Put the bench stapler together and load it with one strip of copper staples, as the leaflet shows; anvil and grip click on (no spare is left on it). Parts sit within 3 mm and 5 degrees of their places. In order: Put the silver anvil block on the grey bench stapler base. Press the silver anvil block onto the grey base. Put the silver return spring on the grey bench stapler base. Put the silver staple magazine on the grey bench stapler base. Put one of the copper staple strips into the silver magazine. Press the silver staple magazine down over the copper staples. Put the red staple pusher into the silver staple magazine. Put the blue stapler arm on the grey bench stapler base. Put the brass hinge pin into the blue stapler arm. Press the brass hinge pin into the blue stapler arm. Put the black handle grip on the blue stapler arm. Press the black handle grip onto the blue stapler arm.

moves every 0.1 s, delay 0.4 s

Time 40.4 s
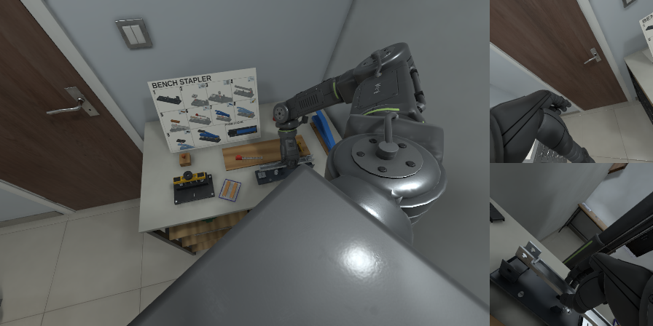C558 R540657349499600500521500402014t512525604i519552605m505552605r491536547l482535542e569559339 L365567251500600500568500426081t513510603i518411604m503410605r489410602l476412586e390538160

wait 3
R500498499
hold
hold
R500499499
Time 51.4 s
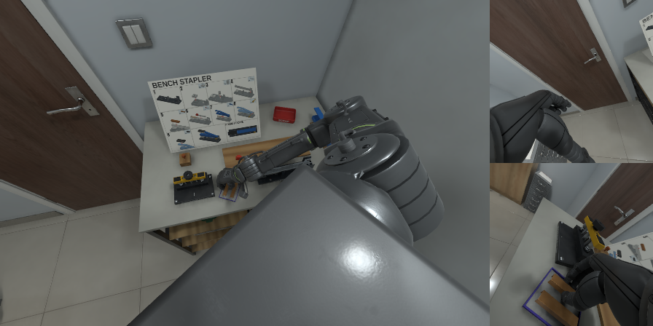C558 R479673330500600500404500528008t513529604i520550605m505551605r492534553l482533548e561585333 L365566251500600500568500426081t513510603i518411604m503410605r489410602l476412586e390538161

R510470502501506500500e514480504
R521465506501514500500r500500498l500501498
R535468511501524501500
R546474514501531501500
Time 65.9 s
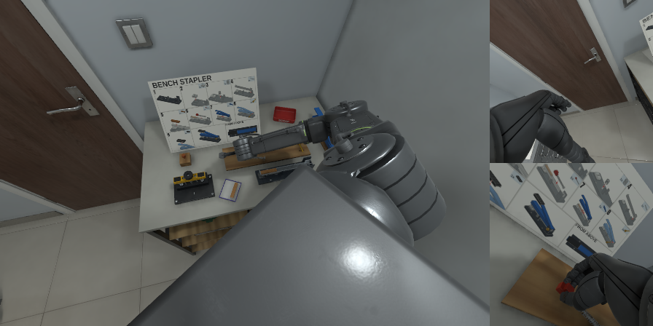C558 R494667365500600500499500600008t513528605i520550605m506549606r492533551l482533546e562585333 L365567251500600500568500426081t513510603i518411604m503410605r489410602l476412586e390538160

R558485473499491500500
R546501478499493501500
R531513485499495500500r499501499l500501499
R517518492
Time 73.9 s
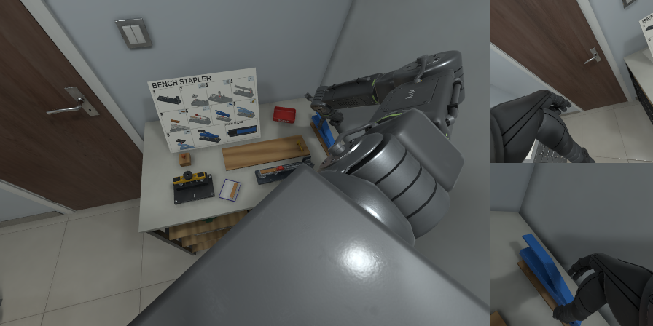C558 R585651393500600500593500537053t513506605i520572605m505573605r492534555l482533550e583557329 L364566252500600500568500426081t513510603i518411604m503410605r489410602l476412586e390538161

hold
R501500499
hold
hold
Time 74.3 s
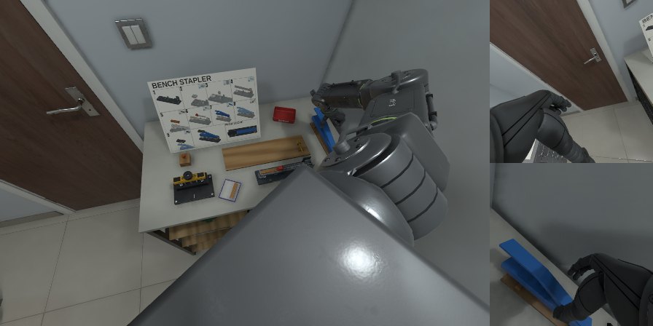C558 R590656397500600500598500522053t513506605i520572605m505573605r492534555l482533550e577566331 L365567251500600500568500426081t513510603i518411604m503410605r489410602l476412586e390538160

R500505500t500501500i500497500m500497500
R501512500500500501500t500503500i500495500m500495500
R501523500i500495500m500495500
R502530499t500503500i500495500m500495500
R501530499t500503500i500495500m500495500
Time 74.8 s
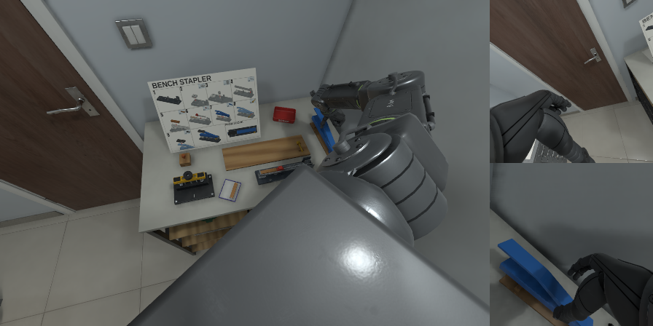C558 R591656397501600500598499522053t513506605i520572605m505573605r492534555l482533550e577567332 L365567251500600500568500426081t513510603i518411604m503410605r489410602l476412586e390538160

R500523499t500503500i500495500m500495500
R500513499t500503500i500495500m500495500
Rt500504500i500495500m500495500
Rt500505500i500495500m500495500
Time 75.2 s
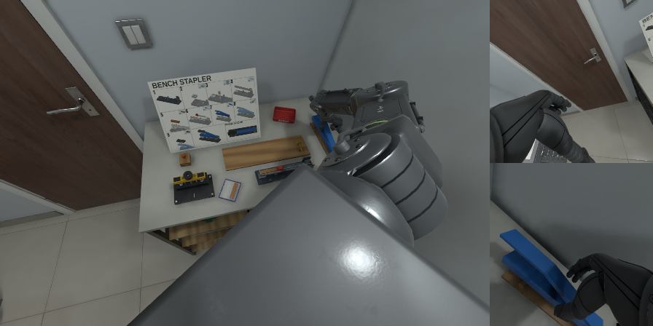C558 R591664398499600500598501522044t513509605i520566605m505566605r492534555l482533550e573573332 L365567251500600500568500426081t513510603i518411604m503410605r489410602l476412586e390538160

Rt500505500i500495500m500495500
R500500499t500505500i499500500m500499500
Rt500506500
Rt500508498i499496499m500496498
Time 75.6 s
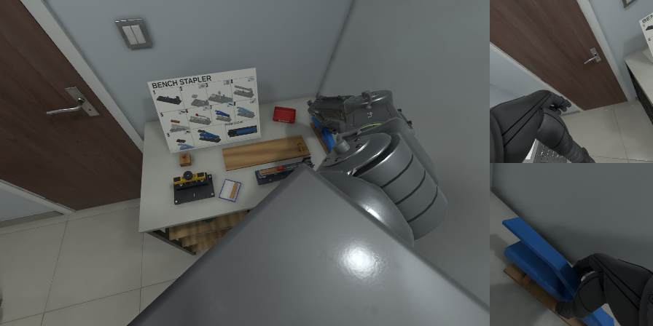C558 R591669398500600500598500522034t513513605i520560605m505560606r492534555l482533550e569579332 L365567251500600500568500426081t513510603i518411604m503410605r489410602l476412586e390538160

Rt501519495i499489498m499488496r500500498l500501498
Rt503529489i498483495m499483493l501500498
Rt503532488i498483495m499483493r500500497l501500498
Rt504533487i498483494m499483493l501500498
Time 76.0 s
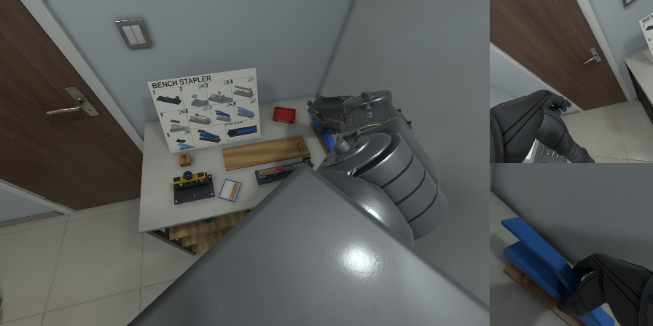C558 R591669398500600500598500522029t513517605i520559605m505559606r492534555l482533550e569579332 L365567251500600500568500426081t513510603i518411604m503410605r489410602l476412586e390538160

Rr500500498
Rm500483493r500500498l500500498
Rt503532487r500500498l500500498
R500496498
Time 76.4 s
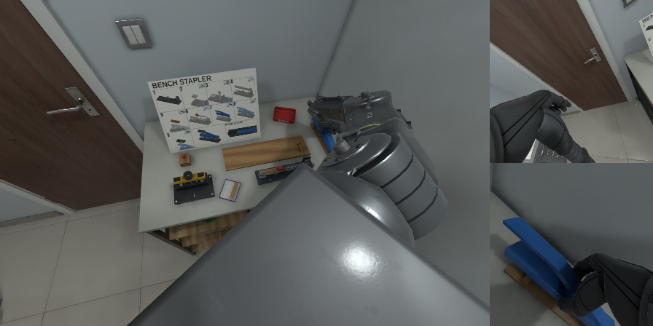C558 R591669398500600500598500522025t513519605i519557605m505557605r492534553l482533548e569579332 L365567251500600500568500426081t513510603i518411604m503410605r489410602l476412586e390538160

R499491498500499500500r500500498l500501498
R495483494500494500500
R487476487500488500500
R477472476500480500500r500501499l500501499
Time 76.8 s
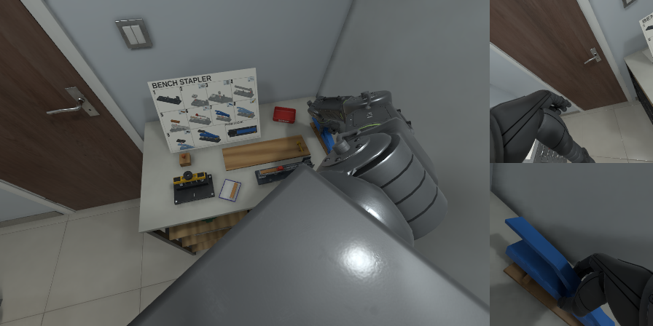C558 R591669398500600500598500522024t513519605i519557605m505556605r492534551l482533546e569579332 L365567251500600500568500426081t513510603i518411604m503410605r489410602l476412586e390538160

R468472467500473500500
R462474461499468500500
R458477458499465501500
R457479458499463501500t502532487r500501499
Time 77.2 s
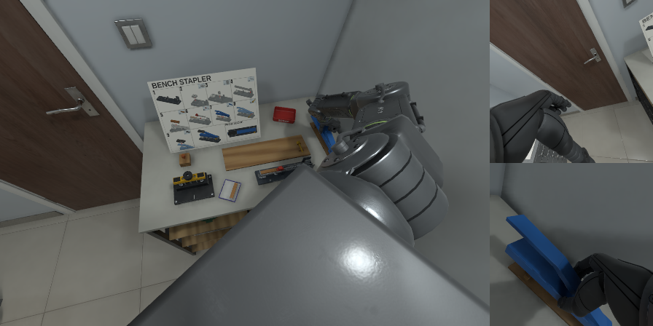C559 R589665396500600500596500527025t513519605i519557605m505557605r492534549l482534544e574573331 L365567251500600500568500426081t513510603i518411604m503410605r489410602l476412586e390538160

R456480458499463501500
R456482457499463501500
R456484458499463501500
R456487458499463501500
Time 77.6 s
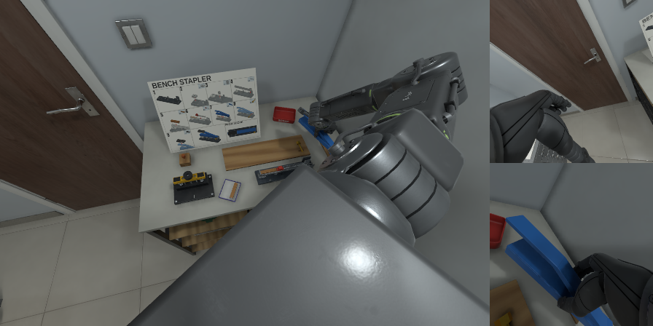C558 R576656384501600501579499562025t513519605i519557605m505557605r492535548l482535543e584557328 L364567251500600500568500426081t513510603i518411604m503410605r489410602l476412586e389538160

R457489458500463501500
R457492458500463501500
R457494459500463501500
R460498462500465501500
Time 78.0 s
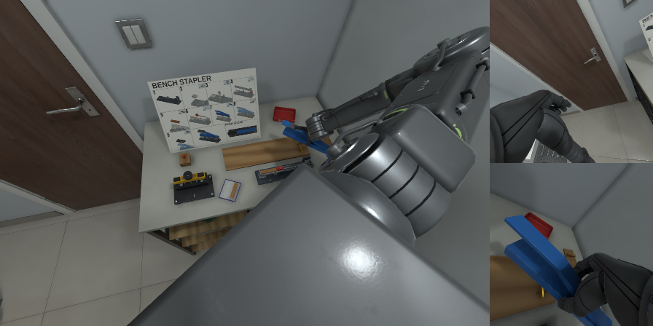C558 R561651371500600500546500589025t513519605i519557605m505557606r492535547l482535543e587547326 L364567251500600500568500426081t513510603i518411604m503410605r489410602l476412586e389538160

R465504466500469500500
R473509473500476500500
R482512482500485500500
R491511490499492501500
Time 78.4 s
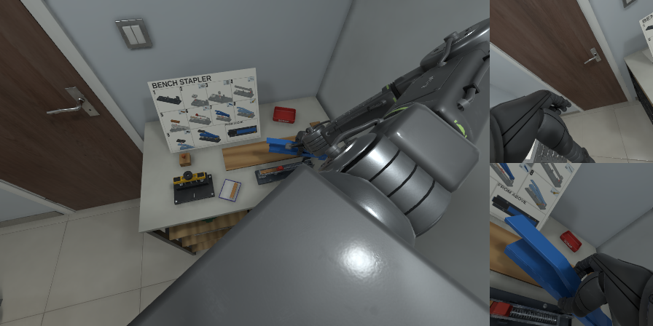C558 R547649358500600500506500600025t512519605i519557605m505557606r492535547l482535543e588543325 L364567252500600500568500426081t513510603i518411604m503410605r489410602l476412586e390538161

hold
hold
hold
R501499499
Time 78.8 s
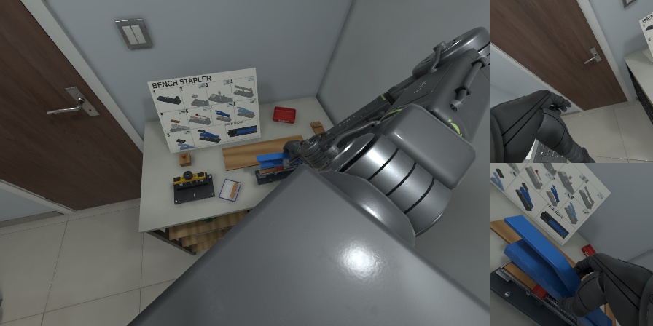C558 R538652350500600500480500598025t512519605i519557605m505557606r492535547l482535543e587547326 L364567252500600500568500426081t513510603i518411604m503410605r489410602l476412586e390538161

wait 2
R500500499501500499500
R500502499502500498500
R499506499502500497500
R499510499502499496500
R499512499502499497500
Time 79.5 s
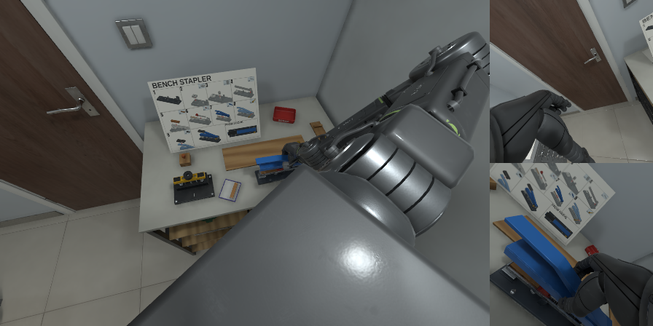C558 R538654349499600499478501598025t512519605i519557605m505557606r492535547l482535543e587549326 L364567252500600500568500426081t513510603i518411604m503410605r489410602l476412586e390538161

R500513499
R500513499501500499500
R501512499
R502510499
